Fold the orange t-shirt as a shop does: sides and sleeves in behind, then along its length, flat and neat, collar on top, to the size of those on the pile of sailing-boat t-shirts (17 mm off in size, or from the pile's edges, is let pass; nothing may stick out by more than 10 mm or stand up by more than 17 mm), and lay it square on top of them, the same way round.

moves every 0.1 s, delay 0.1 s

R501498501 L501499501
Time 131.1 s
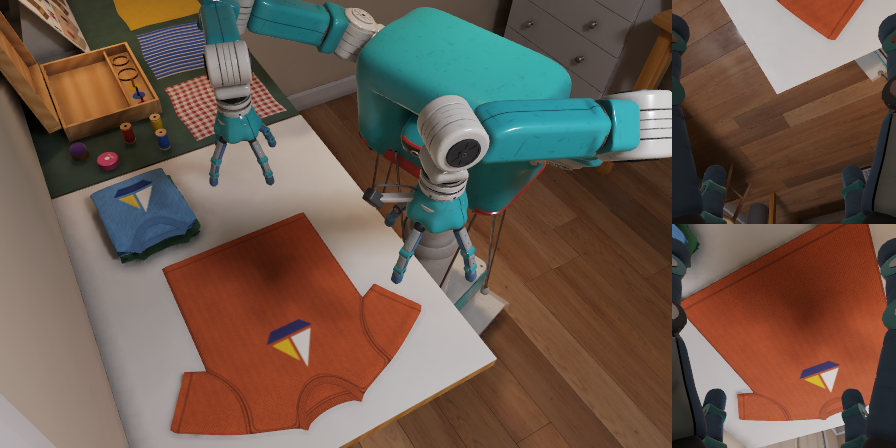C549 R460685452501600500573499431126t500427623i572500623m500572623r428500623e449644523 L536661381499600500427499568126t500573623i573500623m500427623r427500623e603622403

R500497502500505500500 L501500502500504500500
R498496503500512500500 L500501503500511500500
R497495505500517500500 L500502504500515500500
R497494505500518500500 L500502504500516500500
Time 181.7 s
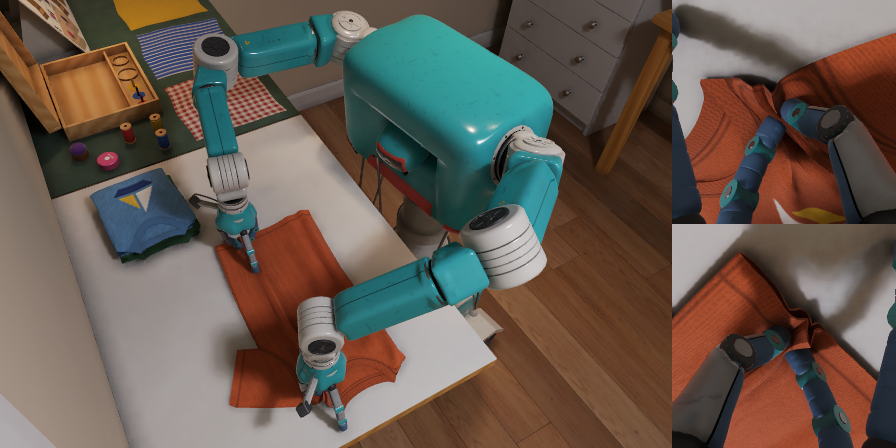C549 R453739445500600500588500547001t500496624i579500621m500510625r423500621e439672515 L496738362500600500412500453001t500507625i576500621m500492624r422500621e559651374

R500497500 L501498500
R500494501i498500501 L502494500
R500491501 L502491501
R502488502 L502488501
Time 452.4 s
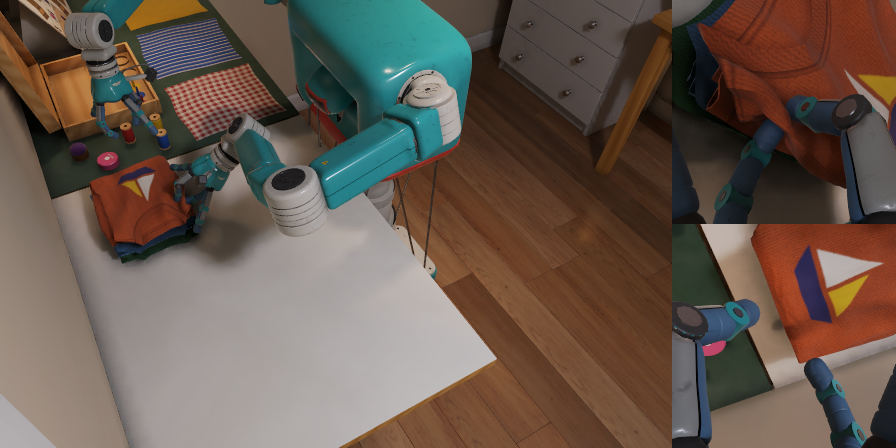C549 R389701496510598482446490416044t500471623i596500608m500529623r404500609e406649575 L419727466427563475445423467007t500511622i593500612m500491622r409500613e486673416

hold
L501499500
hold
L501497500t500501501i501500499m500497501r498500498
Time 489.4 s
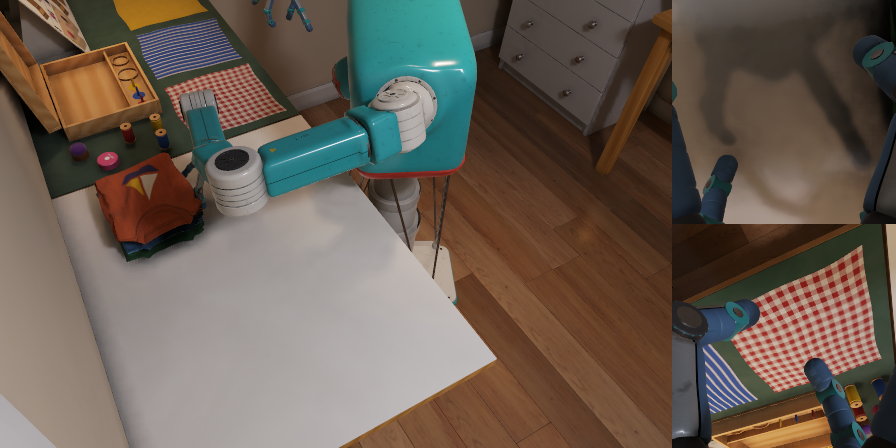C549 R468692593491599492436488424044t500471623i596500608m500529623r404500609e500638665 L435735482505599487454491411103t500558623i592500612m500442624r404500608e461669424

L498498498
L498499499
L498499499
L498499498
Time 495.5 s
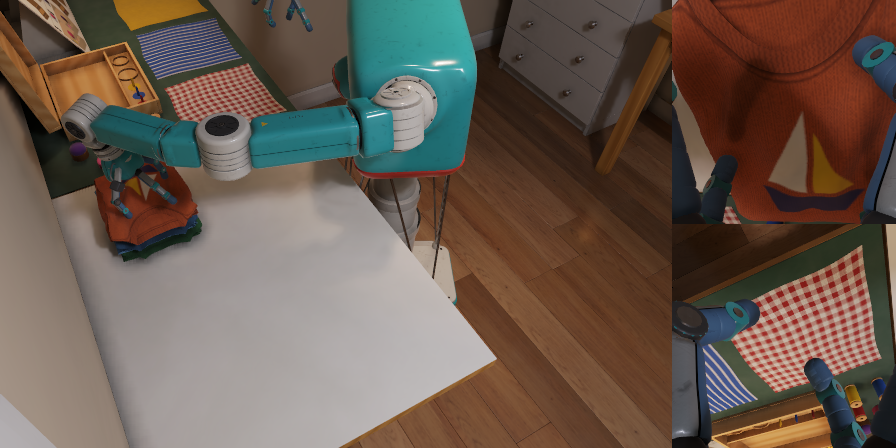C549 R468692593491599492436488424044t500471623i596500608m500529623r404500609e500637665 L401721465528596499450513415103t500558623i592500612m500442624r404500608e454666442

L500504500
L500504500
L501504500
L500502499
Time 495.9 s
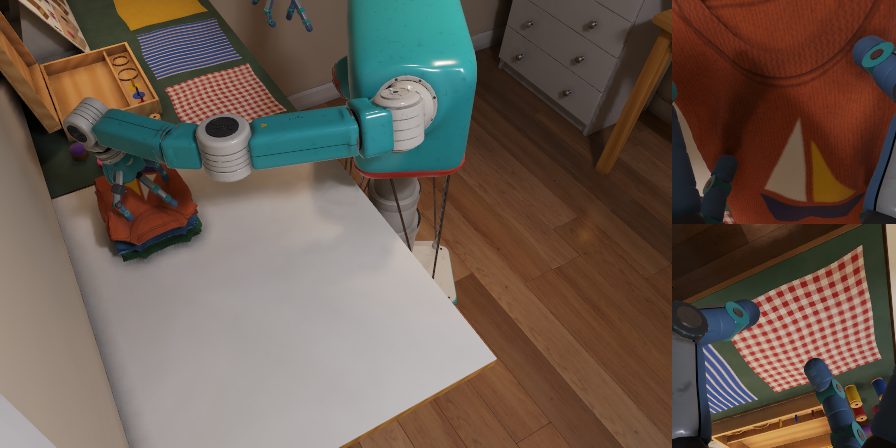C549 R468692593491599492436488424044t500471623i596500608m500529623r404500609e500637665 L400723465528596499450513415103t500558623i592500612m500442624r404500608e454667443

hold
L499499499
L499499499
L499499499
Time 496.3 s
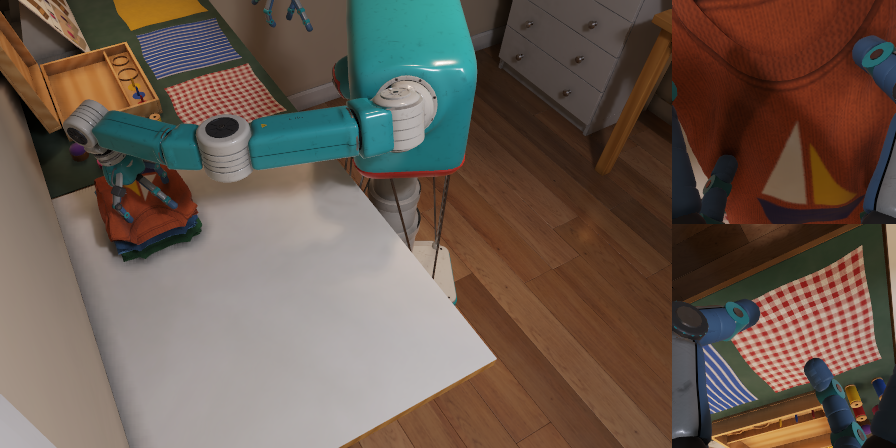C549 R468692593491599492436488424044t500471623i596500608m500529623r404500609e500637665 L400724464527596499450513415103t500558623i592500612m500442624r404500608e454668443

L499499499
L499499499
hold
hold
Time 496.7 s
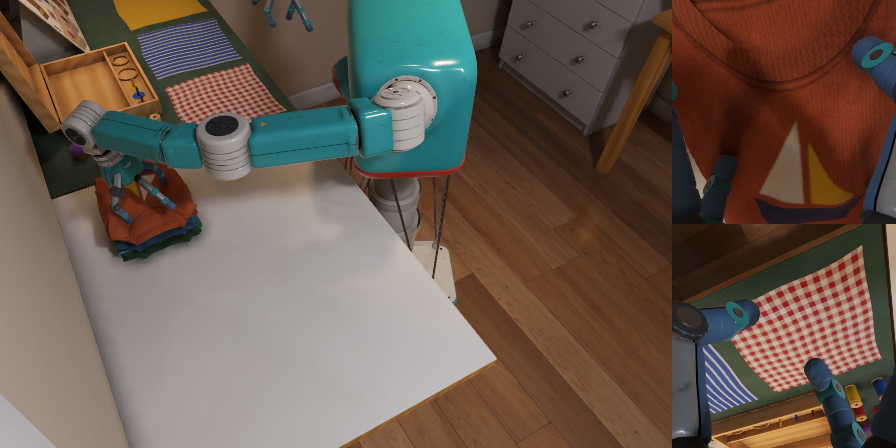C549 R468692593491599492436488424044t500471623i596500608m500529623r404500609e500637665 L399724464528596499450513415102t500558623i592500612m500442624r404500608e454668445

hold
Lt500501500
hold
hold
hold
Lt500502500
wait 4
Lt500501499
hold
hold
hold
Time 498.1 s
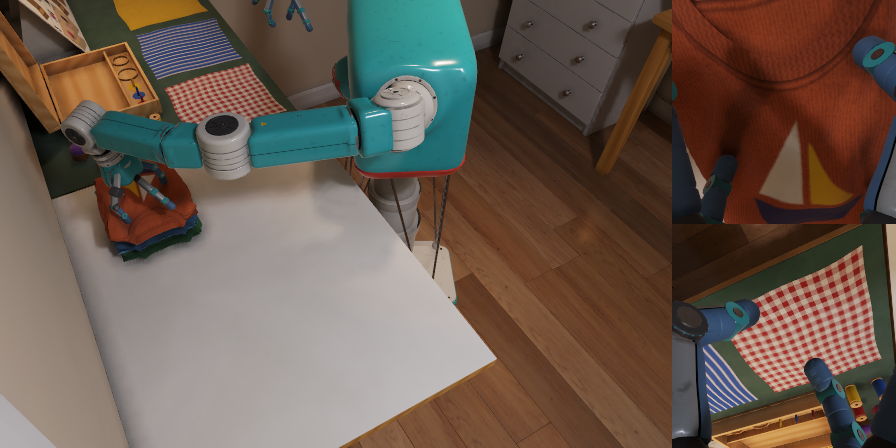C549 R468692593491599492436488424044t500471623i596500608m500529623r404500609e500637665 L399724464527596499450513415103t500558623i592500612m500442624r404500608e454668445

L500499500t500501500
L499499499
Lr501500500
L499499499
L499499499
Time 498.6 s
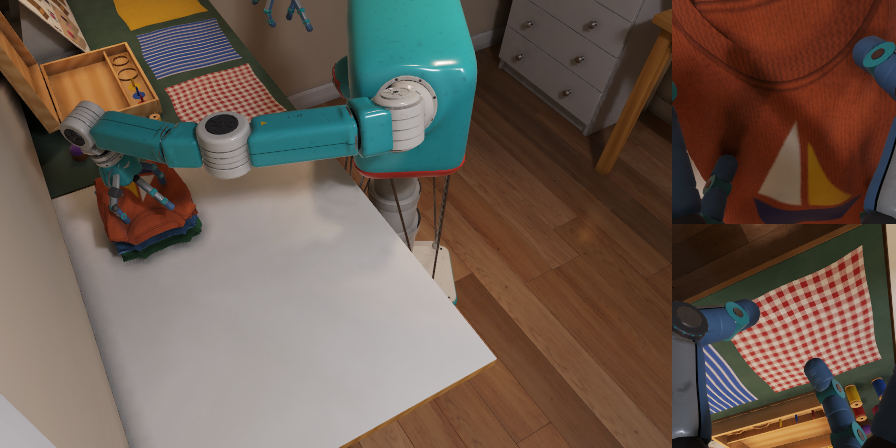C549 R468692593491599492436488424044t500471623i596500608m500529623r404500609e500637665 L399724464528596499450513415103t500558623i592500612m500442624r404500608e454668445

L499499499t500501501r502500503
Lr503500503
hold
Lt500502500r503500502
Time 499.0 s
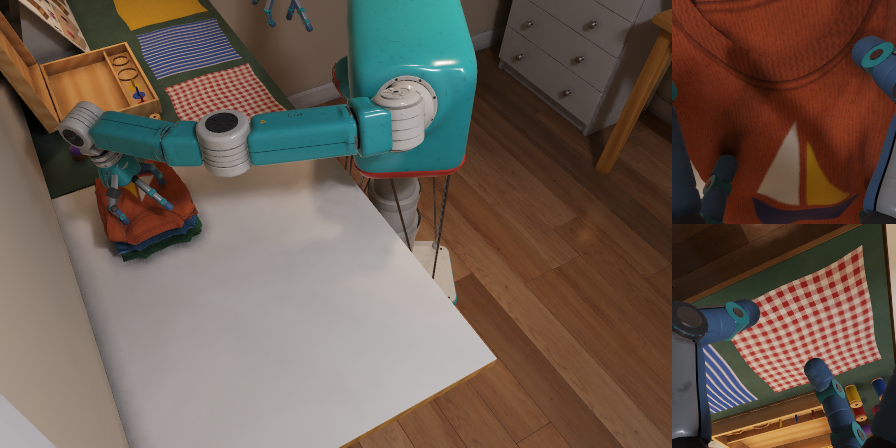C549 R468692593491599492436488424044t500471623i596500608m500529623r404500609e500637665 L398724463528596499450513415102t500558623i592500612m500442624r405500609e454668447

Lr500500499
Lr499500499
Lr498500498
Lr497500497
Lt500502499
L501498500r496500496
L501496500r495500496
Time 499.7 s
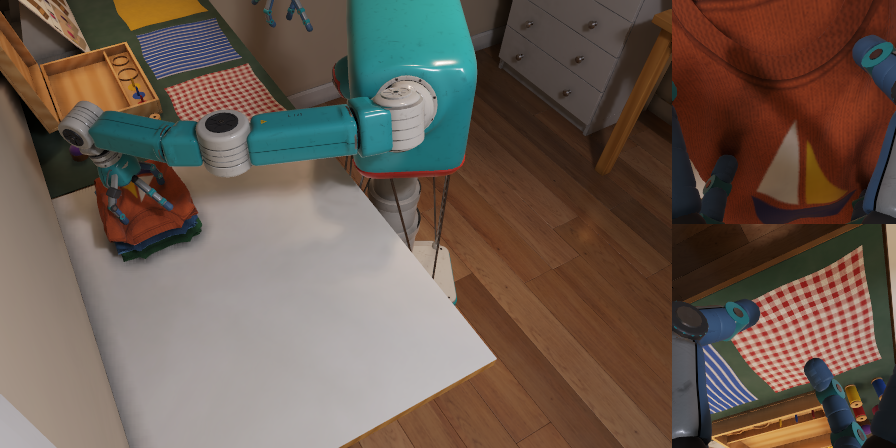C549 R468692593491599492436488424044t500471623i596500608m500529623r404500609e500637665 L398724463527596499450513415103t500558623i592500612m500442624r408500612e454668447

L501493500r494500495
L501492500r494500494
L500490500r497500497
L500486500t500499500r500500499
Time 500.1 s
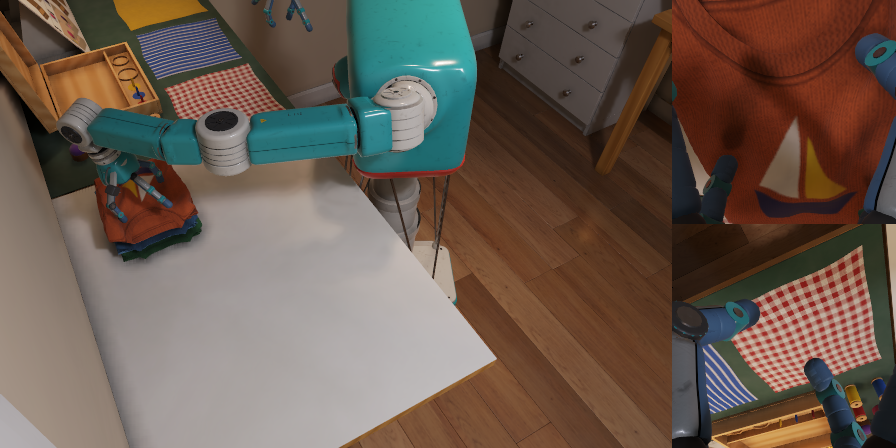C549 R468692593491599492436488424044t500471623i596500608m500529623r404500609e500637665 L398722463528596499450513414104t500560623i592500612m500442624r404500608e454667447

L499483500r501500501
L499482499
L498484496500501502500
L497487487499503508500
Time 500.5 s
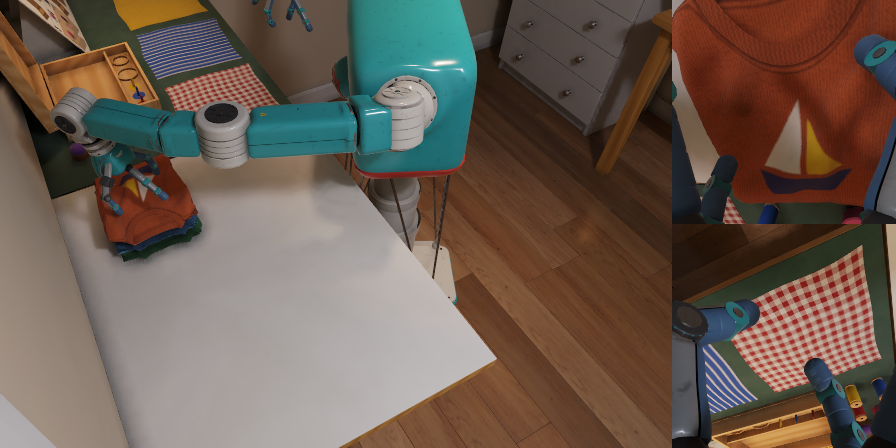C549 R468692593491599492436488424044t500471623i596500608m500529623r404500609e500637665 L397715463527596499450513415103t500559623i592500612m500442624r403500608e453664448

L497490479498504513500
L497491476498504514500
L496491477498504514500
L496490477498504515500
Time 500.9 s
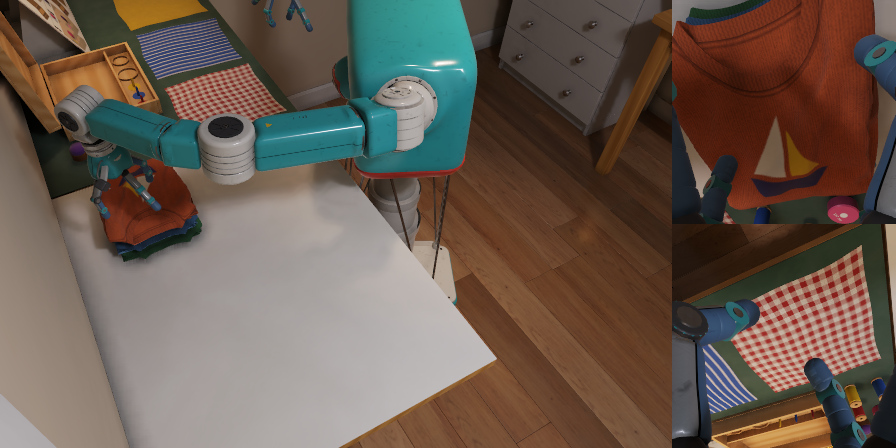C549 R468692593491599492436488424044t500471623i596500608m500529623r404500609e500637665 L395712454510599495443501418103t500559623i592500612m500442624r404500608e457660434

L497491477499504515500
L497491477499504514500
L496491477498504514500
L495491477498504515500
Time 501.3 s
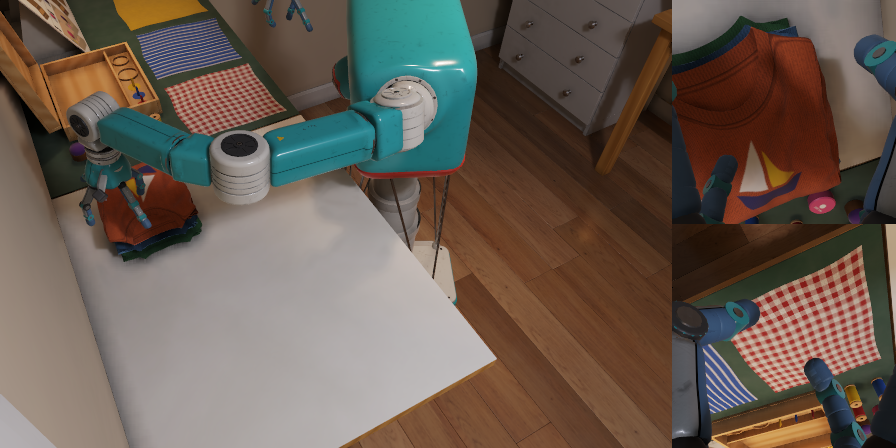C549 R468692593491599492436488424044t500471623i596500608m500529623r404500609e500637665 L393708444488599493440487421103t500559623i592500612m500442624r404500608e464657420

L497493480498504513500
L499495489
hold
hold
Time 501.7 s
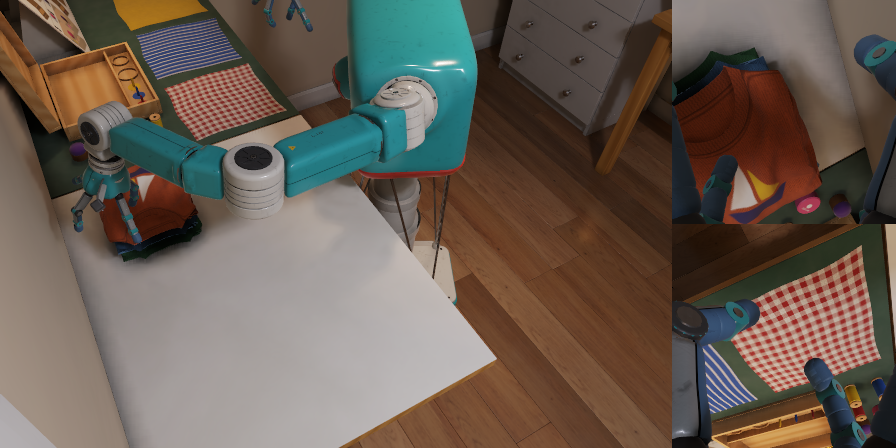C549 R468692593491599492436488424044t500471623i596500608m500529623r404500609e500637665 L391706437473596492439476424103t500559623i592500612m500442624r404500608e470656411

hold
L516497507500499499500
L531496514501499498500
L536496516501498498500
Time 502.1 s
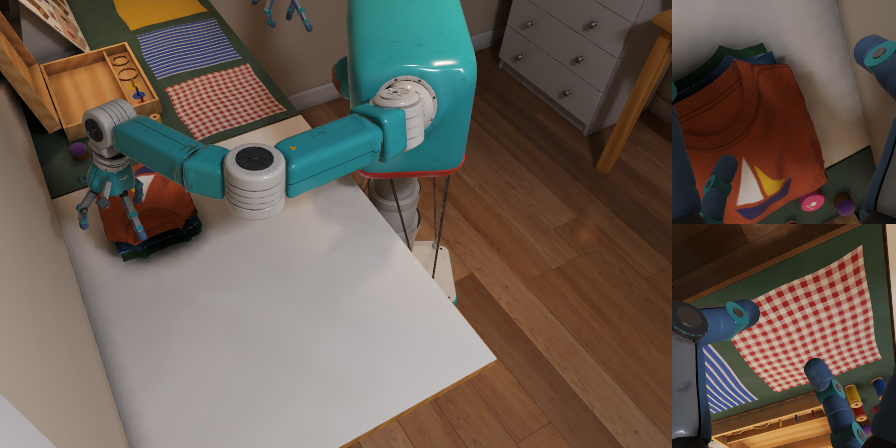C549 R468692593491599492436488424044t500471623i596500608m500529623r404500609e500637665 L393706439474596491439477424103t500559623i592500612m500442624r404500608e471655410

L537497515500498497500
L535497515500498496500
L535496516
L535496516501499497500
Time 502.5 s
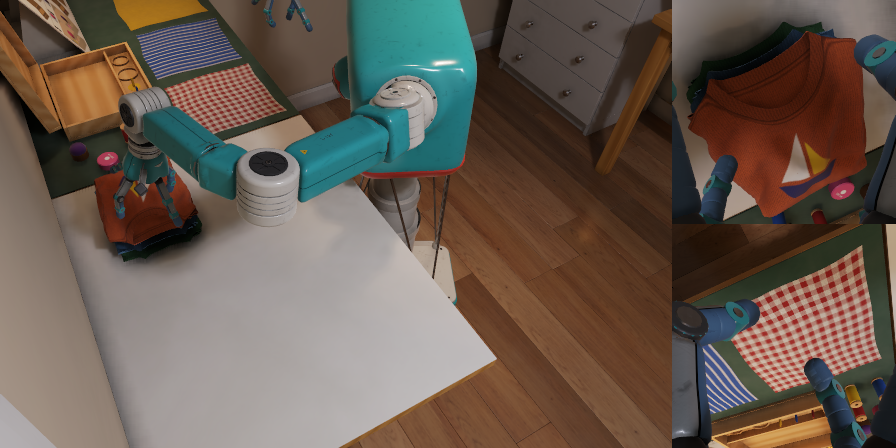C549 R468692593491599492436488424044t500471623i596500608m500529623r404500609e500637665 L409705446478597491440480422103t500559623i592500612m500442624r404500608e476653405

L536496515501498496500e509491494
L535496515500498496500e507491496
L533496515500499497500
L521497509
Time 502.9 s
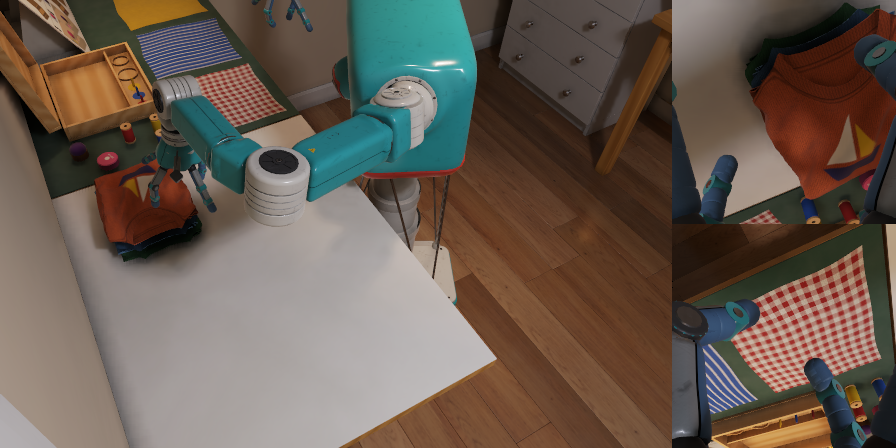C549 R468692593491599492436488424044t500471623i596500608m500529623r404500609e500637665 L426704453483598491442483421103t500559623i592500612m500442624r404500608e480650402

hold
hold
hold
L501499501
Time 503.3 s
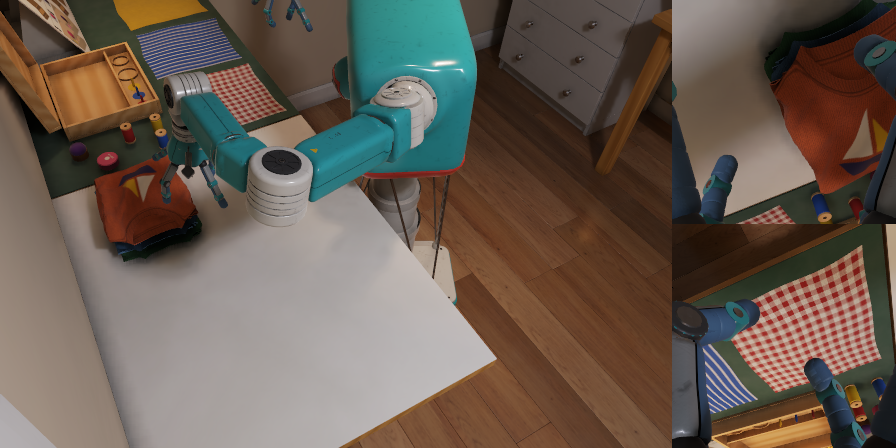C549 R468692593491599492436488424044t500471623i596500608m500529623r404500609e500637665 L429704455484598492442484420103t500559623i592500612m500442624r404500608e481649402

hold
Rt500494500m500505500 L505498497500498500500t500501500m500498499
L513496490501496501500
Rt500492500m500508500 L520494484502495502500t500503501m500496500
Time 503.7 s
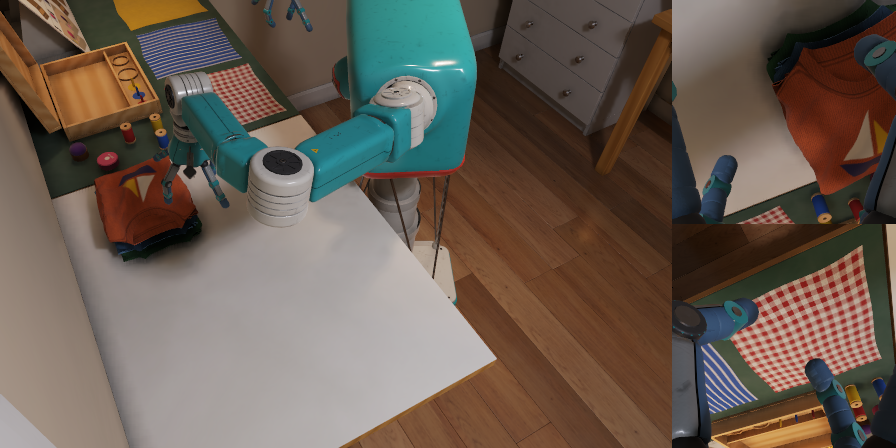C549 R468692593491599492436488424049t500469623i596500608m500531623r404500609e500637665 L431703454484598492443484419104t500559623i592500612m500441623r404500608e481649401

Rt500493500m500508500 L522494483501495502500m500497500
Rt500493500m500508500 L521494484501495502500t500504500m500496500
Rt500492500m500509500 L520495484501495502500t500502500
L520495483501495502500t500503500m500497500
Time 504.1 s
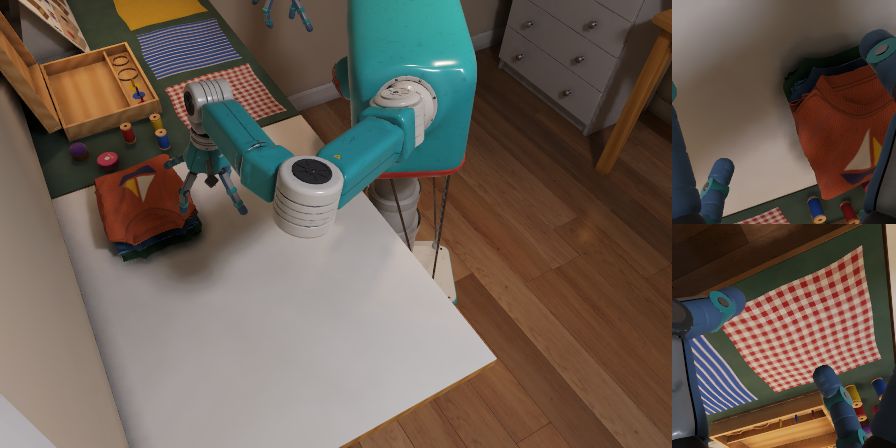C549 R468692593491599492436488424064t500461623i596500608m500538623r404500609e500637665 L438702448482598492449484415111t500562624i592500612m500438623r404500608e492647395

Rt500490500m500510500 L521494484501495501500
Rt500494500m500507500 L521494484501495501500t500503500m500496500
Rt500489500m500512500 L521495484502495502500
Rt500495500m500506500 L521495483502495502500t500504500m500496500
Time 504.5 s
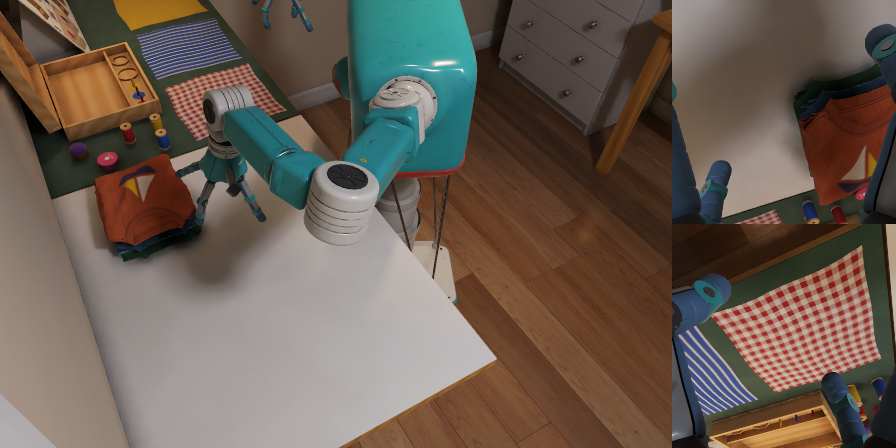C549 R468692593491599491436488424084t500451623i596500608m500549623r404500609e500637665 L448700440480598493457485411119t500566623i592500612m500434623r404500608e504645389

Rt500489500m500512500 L521494483501495501500m500498500
Rt500495500m500505500 L520494484501495501500t500504500m500497500
Rt500488500m500512500 L520494484501495502500t500502500
Rt500497500m500504500 L521495484501495502500t500503500m500497500
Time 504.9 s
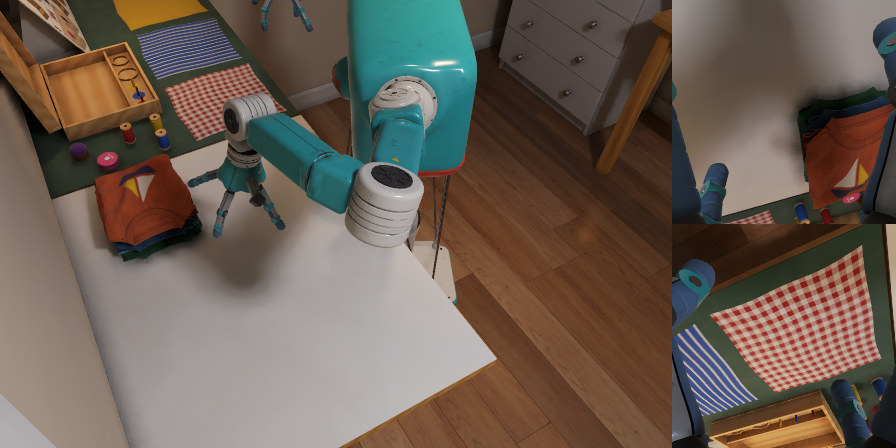C549 R468692593491599492436488424104t500441623i596500608m500559623r404500609e500637665 L457698433478597493464486408126t500571623i592500612m500430623r404500608e518642386

Rt500490500m500511500 L521495484501495502500
Rt500492500m500510500 L516496488501496501500
Rt500491500m500508500 L508497494
hold
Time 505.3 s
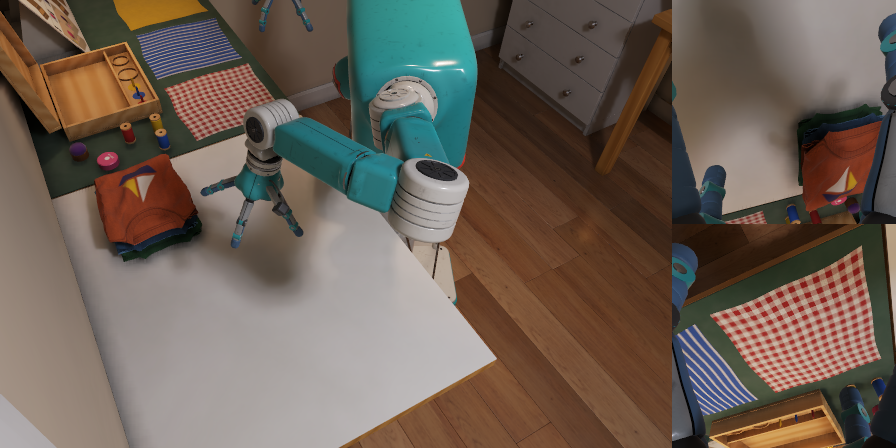C549 R468692593491599492436488424126t500430624i596500608m500571623r404500609e500637665 L464696427476597494471486405126t500573623i592500612m500427623r404500608e533640386

L500499500
hold
hold
hold
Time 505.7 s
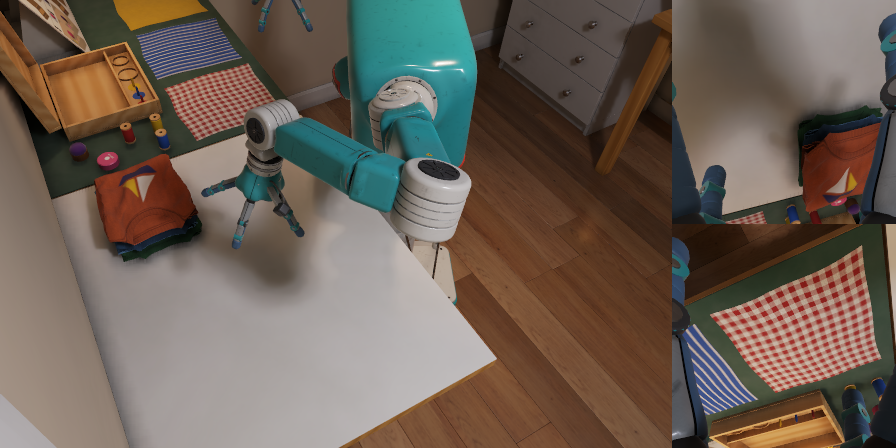C549 R468692593491599492436488424126t500427624i596500608m500573623r404500609e500637665 L464696427476597494471486405126t500573623i592500612m500427623r404500608e534640386

hold
hold
Li502500498
hold
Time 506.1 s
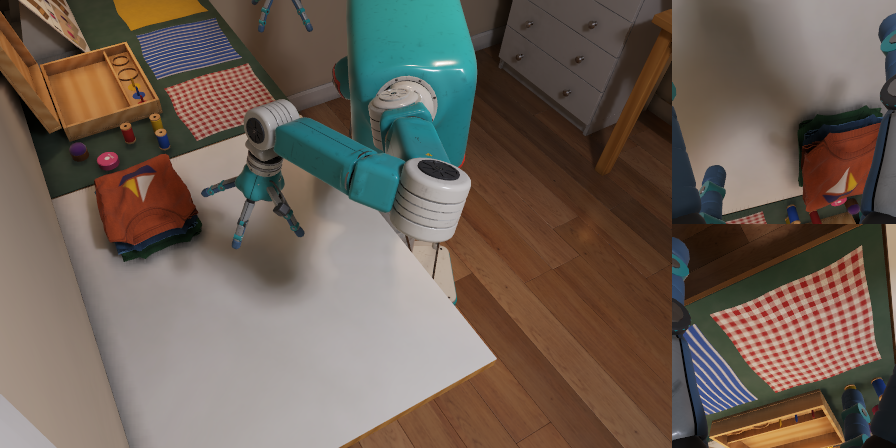C549 R468692593491599492436488424126t500427624i596500608m500573623r404500609e500637665 L464696427476597494471486405126t500573623i592500612m500427623r404500608e534640386

hold
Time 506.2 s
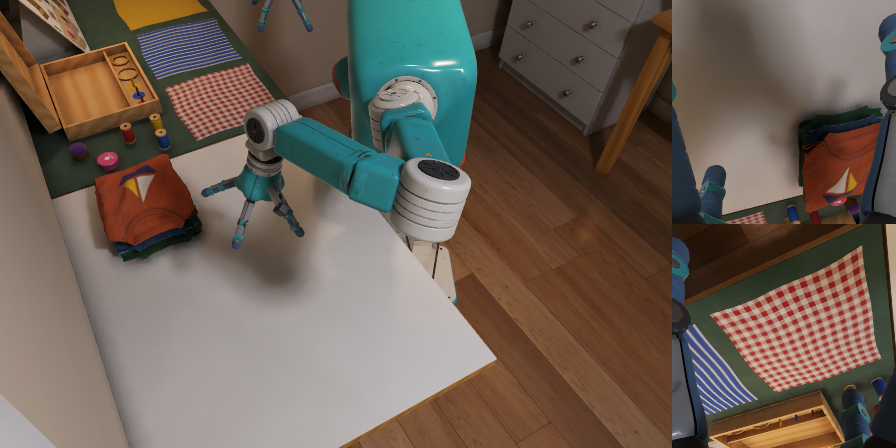C549 R468692593491599492436488424126t500427624i596500608m500573623r404500609e500637665 L464696427476597494471486405126t500573623i592500612m500427623r404500608e534640386

Li502500498
hold
hold
hold
Li504500497
hold
hold
Li503500497
Li503500497
Li503500497
Li502500498
hold
hold
Li504500496
done
